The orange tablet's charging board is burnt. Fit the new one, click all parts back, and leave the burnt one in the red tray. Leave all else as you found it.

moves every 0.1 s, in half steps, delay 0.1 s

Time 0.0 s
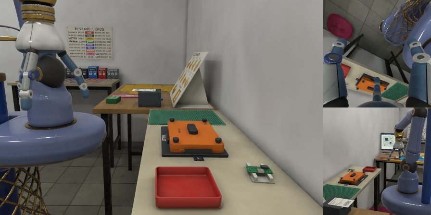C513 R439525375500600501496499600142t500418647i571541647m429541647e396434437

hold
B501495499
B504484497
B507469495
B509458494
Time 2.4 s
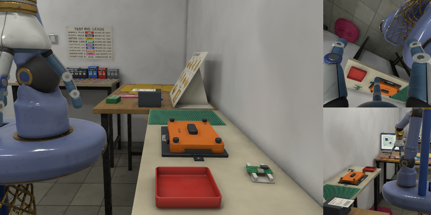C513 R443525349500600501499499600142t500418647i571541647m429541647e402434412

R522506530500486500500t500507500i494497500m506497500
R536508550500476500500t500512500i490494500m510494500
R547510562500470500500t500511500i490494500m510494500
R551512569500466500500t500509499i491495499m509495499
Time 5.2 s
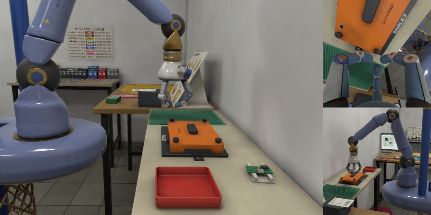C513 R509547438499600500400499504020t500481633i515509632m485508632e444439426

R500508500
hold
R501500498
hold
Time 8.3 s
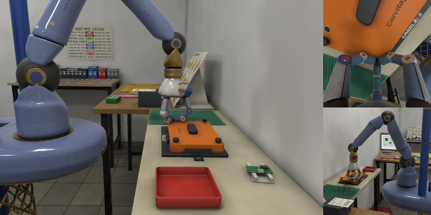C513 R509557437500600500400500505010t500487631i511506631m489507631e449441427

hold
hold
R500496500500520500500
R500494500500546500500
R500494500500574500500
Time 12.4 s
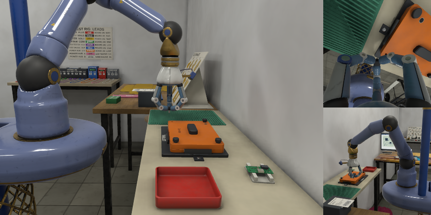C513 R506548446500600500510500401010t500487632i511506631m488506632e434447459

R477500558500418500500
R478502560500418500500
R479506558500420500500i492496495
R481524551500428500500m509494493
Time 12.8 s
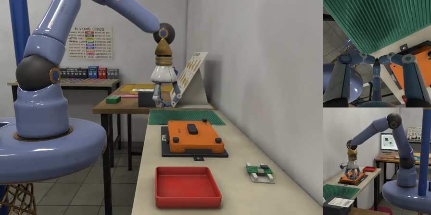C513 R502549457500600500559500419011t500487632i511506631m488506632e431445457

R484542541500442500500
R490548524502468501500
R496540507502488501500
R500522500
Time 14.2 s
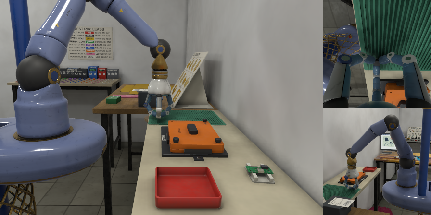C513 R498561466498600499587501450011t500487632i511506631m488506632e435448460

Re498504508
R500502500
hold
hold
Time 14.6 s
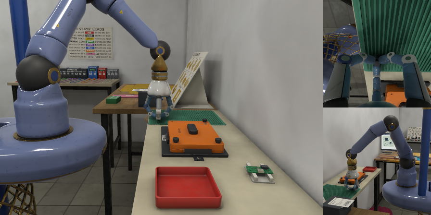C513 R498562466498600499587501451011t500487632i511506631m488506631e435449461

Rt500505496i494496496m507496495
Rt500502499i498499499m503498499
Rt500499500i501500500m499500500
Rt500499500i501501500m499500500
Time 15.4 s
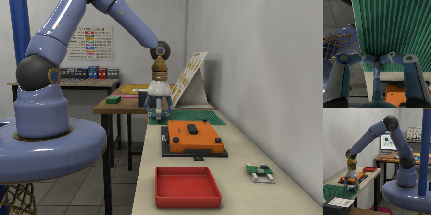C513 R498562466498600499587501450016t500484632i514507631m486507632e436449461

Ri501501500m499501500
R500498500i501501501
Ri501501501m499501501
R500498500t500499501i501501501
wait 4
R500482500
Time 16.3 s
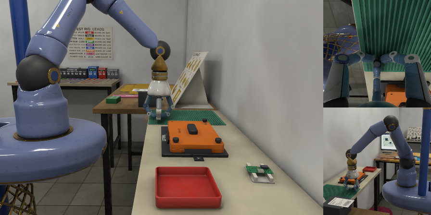C513 R498562466498600499587501450021t500481633i516509632m484509632e435449461

R503462497500504500500
R514442488500522500500
R531434476498542499500t500501500m501500500
R547452465498564499500
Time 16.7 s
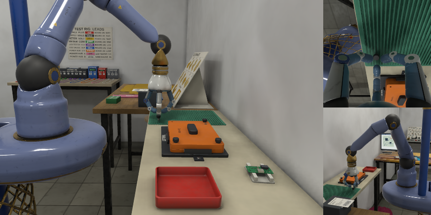C513 R499555465498600500584501445021t500481633i516509632m484509632e433446458

R556478457498578499500
R564496454498586499500e541536535
R564500454501586498500e546542534
R561502455501586498500
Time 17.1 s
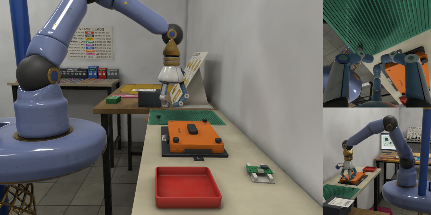C513 R512549455498600499538500407020t500482633i516509632m485509632e441452463

R561500455499584497500
R561500455499586497500
R561500455501586498500
R561500455501586498500
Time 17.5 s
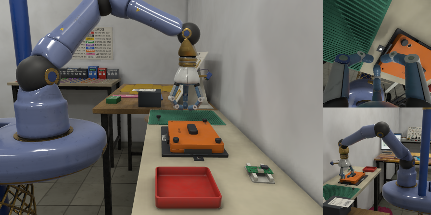C513 R525549446499600500477499403020t500482633i516509632m485509632e452461466

R559502456501580498500
R545510466501560498500e546538502
R528514480501538498500
R511510493
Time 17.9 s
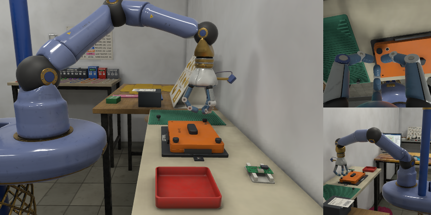C513 R535550438499600500433500426020t500482633i516509632m485509632e462469467

R503504497501506498500
hold
hold
hold
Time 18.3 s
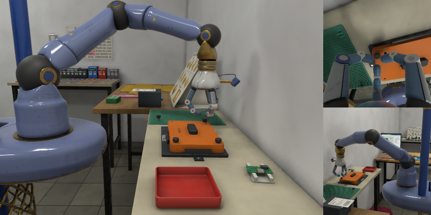C513 R536551437500600500429500430020t500482633i516509632m485509632e463469467

R503512499
R505524497497498501500
R504530499
R500526500500500500500
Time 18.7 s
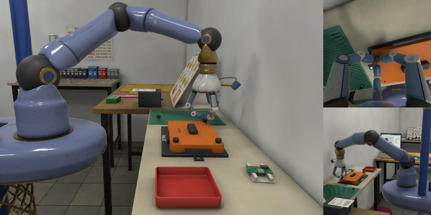C513 R537554437500600499430499429020t500482633i516509632m485509632e464471467

hold
R501504498
hold
Rt500505500i496498500m504498500
hold
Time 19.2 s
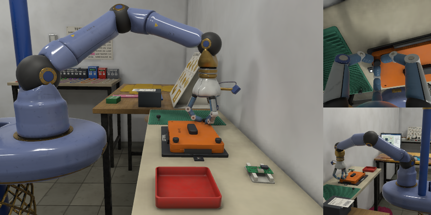C513 R537557437500600500429500429019t500483633i515509632m485508632e465472467

Ri496498500m504498500
R500502500t500499500i496498500m499500500
R500502500t500502499i497498498m504498498
Rt500507495i491495493m510494493
Rt500511493i487492489m515492489
Ri488493490
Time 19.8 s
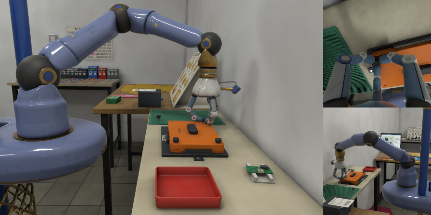C513 R537557437500600500429500429011t500487632i511507632m488507632e465472467

Rt500507496i491495493m510494493
hold
hold
R500498500500478500500
R500496500500454500500
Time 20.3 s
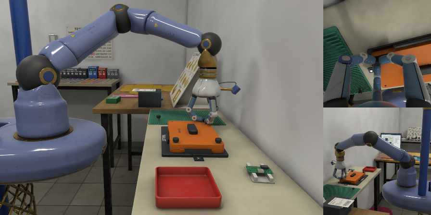C513 R537557437500600500430500428011t500487632i511506631m488507632e465471467

R500494500500426500500
R500494500500406500500t500507495i490494493m511493492e498478480
R501494498500396500500t500509494i489493492m513492491
R501496498500394500500t500510493i487493490m514492489
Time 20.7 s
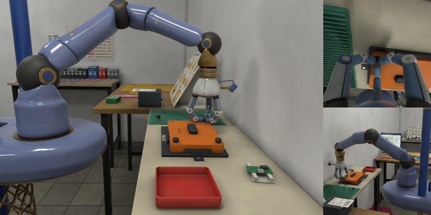C513 R537557437500600500470500405011t500487632i511506631m488507632e464468464

R501496498500392500500i487492490m515491489
R501496498500392500500e501480473
R501496498500394500500
R501496498500394500500
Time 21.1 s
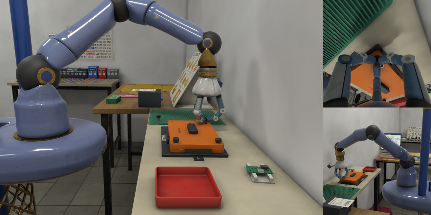C513 R537556437500600500554500416010t500487632i511506631m488507632e464462457

R501496498500394500500
R503496499500394500500
R503496499500394500500e502486473
R501496498500394500500
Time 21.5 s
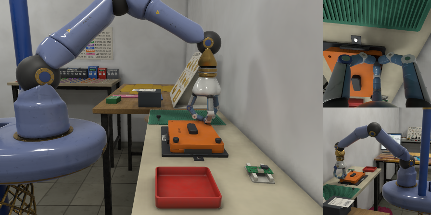C513 R537556437500600500594500467010t500487632i511506631m488506632e465459451

R501496498500394500500
R503496499500394500500
R503496499500394500500
R501496498498394499500e502490475
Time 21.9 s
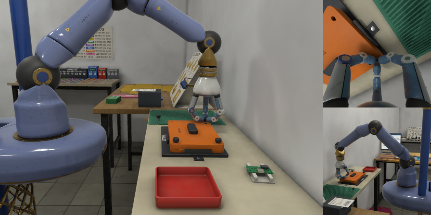C513 R537556437500600500591500542010t500487632i511505631m488507632e465456445

R501496498498394499500
R503496499500394500500
R503496497499392502500
R501496498500394500500
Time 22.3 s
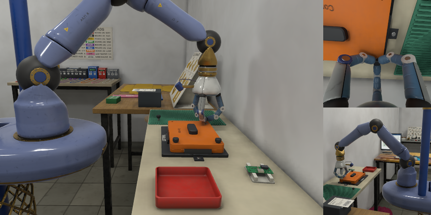C513 R537556437500600500536500593010t500487632i511505631m488507632e465454439

R501498498500394500500i487494491m514490487e503494478
R501500498500394500500
R501500498498394499500
R500498500498398499500
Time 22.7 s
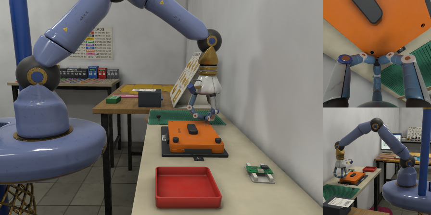C513 R537555437500600500452500588010t500487632i511505631m488506632e466452433

R500498500499414502500
R500498500499438502500
R498500499500466500500
Rt500511492i488494492m514491488
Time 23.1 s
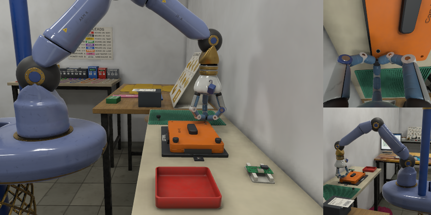C513 R537555437500600499415500552010t500487632i511505631m488506632e467452429

R500500500t500510493i490496494m512492490
Rt500508494i492497496m509493492
R500498500t500507495i493497496m509493493
R498486499i493497496m508493493
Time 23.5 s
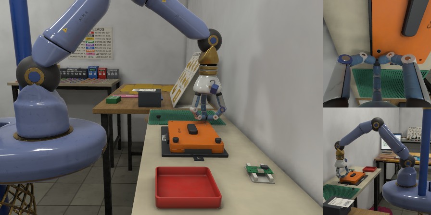C513 R537555437500600500412500547010t500487632i511506631m488506632e467452429

R494472504t500506496i494497496
R470468522i494497497m508494494
R443472540t500505496
R422484552500502500500i495498497m507495494
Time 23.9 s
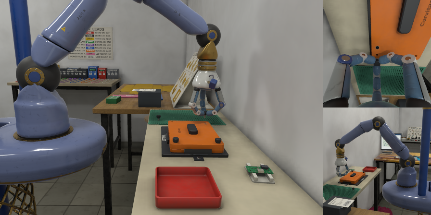C513 R533550440500600500412500548011t500487632i511506632m488506632e460447429

R414494558t500506496i494497496m508494494e440470516
R410500561501502503500t500507496i492496495m509494493e442474517
R413504560501502503500t500508495i492496494m510493492
R427526548
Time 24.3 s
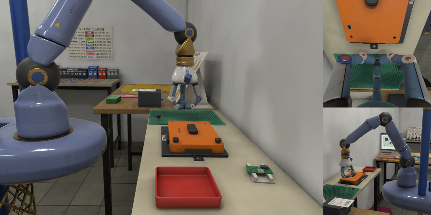C513 R517549451501600500413501548011t500487632i511506632m488506632e451443432

R446546537499502502500m510493493
R472550522i492496495
R489538509
R498522499
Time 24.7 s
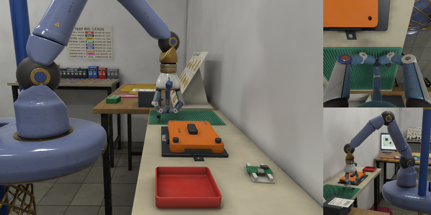C513 R506556459500600499413500550011t500487631i511506631m488506632e448442435

hold
hold
hold
hold
R500508500502500501500
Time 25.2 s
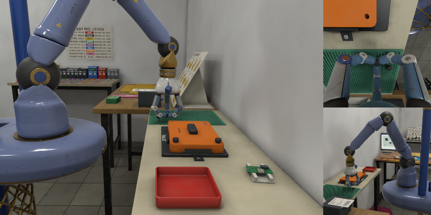C513 R505559459500600500413500550011t500487631i511506632m488506632e449443435

R500516500
R500518500
R500514500
R500508500
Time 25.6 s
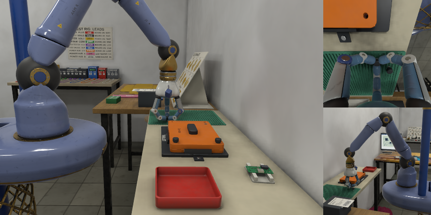C513 R505562459499600500413499550011t500487631i511506631m488506632e451444436

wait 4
R500500500
hold
hold
hold
R500500500
hold
hold
hold
Rt500505497i495496497m507495495
Rt500501499i498499499m502498499
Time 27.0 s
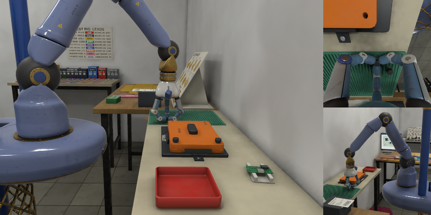C513 R506562459500600501413499550011t500487631i511506631m488506632e451444436

R501502498t500499500i500501500m499500500
Rt500499500i501501500m499501500
Rt500498500i502501500m499501500
R500502500t500498500i502501500m498501500
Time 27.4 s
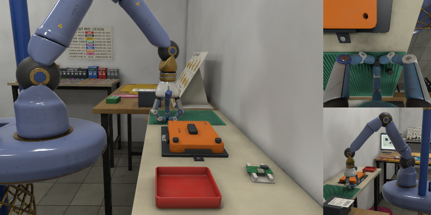C513 R506562458500600501413499550014t500485632i512507632m486507632e451444436

Rt500498500i502501500
hold
Rt500499500i502501500
Rt500499500m500501500
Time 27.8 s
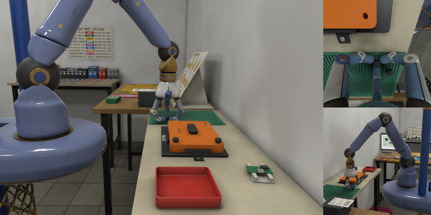C513 R506562458499600500413499550018t500483632i514508632m484508632e451444436

Rt500499501i502501501
R500498500t500499501
hold
hold
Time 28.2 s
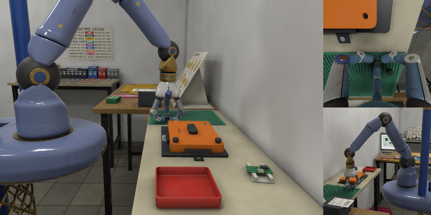C513 R506562458500600501413499550020t500482632i516509632m484509632e451444436

hold
Rm499500501
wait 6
R498486499
R501468498
R508444484500502500500
R516432463500504500500m501500500
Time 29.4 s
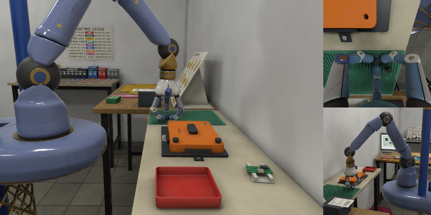C513 R505559458500600501413499550021t500482633i516509633m484509633e449443435

R528448433500506500500
R539476412500510500500
R545494401500512500500
R546498399498510499500
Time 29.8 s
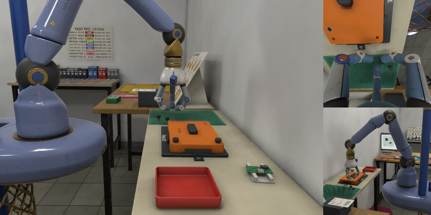C513 R511549446500600501416499554021t500482633i516509633m484509633e447440429

R546500397498510499500
R546502397498510499500
R546500399498512499500
R546500399498512499500e538518481
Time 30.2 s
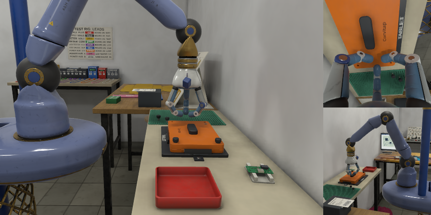C513 R521549425500600501420499560020t500482633i516509633m485509633e452442423

R546500399500512500500e538522479
R546500399498510499500
R544500403498510499500
R539500412499510497500
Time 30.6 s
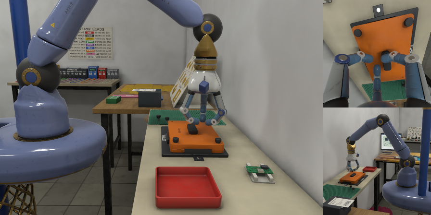C513 R530549404499600501425499566020t500482633i516509633m485509633e461447418

R527508437499508497500
R514514465
R506512487
hold
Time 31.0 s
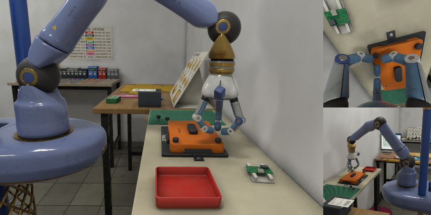C513 R536551390500600500429500570020t500482633i516509633m485509633e467452412

hold
hold
hold
R501512503
R503524505
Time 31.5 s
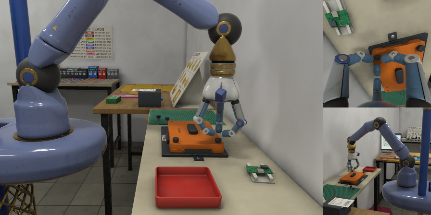C513 R536551390500600500429500570020t500482633i516509633m485509633e468452413

R503530505
R499526502
hold
R500504500
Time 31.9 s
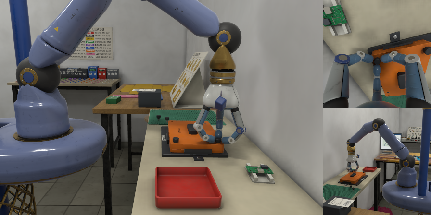C513 R537557391500600500429500570020t500482633i516509633m485509633e469453412

R500502500
Rt500505500i496498500m504497500
hold
Rt500505500i496498500m504497500
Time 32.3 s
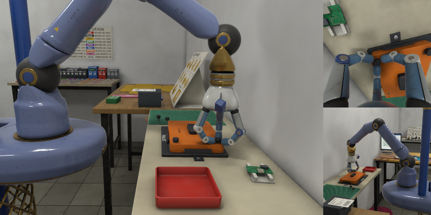C513 R537557391500600500429500570017t500484633i515508633m486508633e470453412

Rt500499500i496498500m502499500
Rt500502498i497498497m504498497
Rt500507495i491495493m510495493
Rt500512492i486492488m515492488
Ri486492489
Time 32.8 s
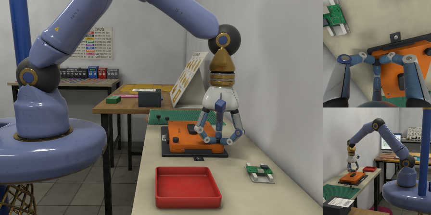C513 R537557391500600500429500570011t500486632i512507632m489506632e470453412

Rm514492489
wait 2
R500496500500522500500
R500494500502546501500
R500494500502574501500
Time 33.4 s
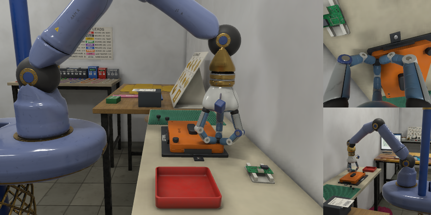C513 R537557391500600500436500577010t500487631i512507631m490506631e470454413

R498496499500594500500e505504529
R500496500500606500500
R499496502500606500500
R499498502500606500500
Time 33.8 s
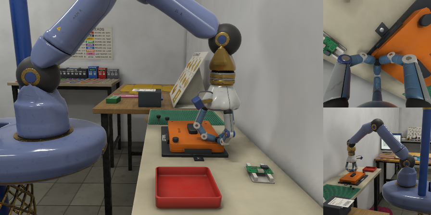C513 R537557391500600500498500600010t500487631i512507631m490506631e471455419

R499498502500606500500e509508530
R499498502502606501500
R499496502502606501500
R499496502500606500500
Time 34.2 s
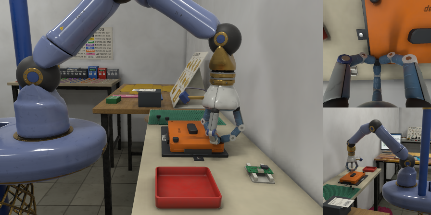C513 R537556391500600500568500573010t500487632i512507631m490506631e473456424

R499498502500606500500e508514532
R499498502500606500500
R499498502500606500500
R499498502500606500500m513491490
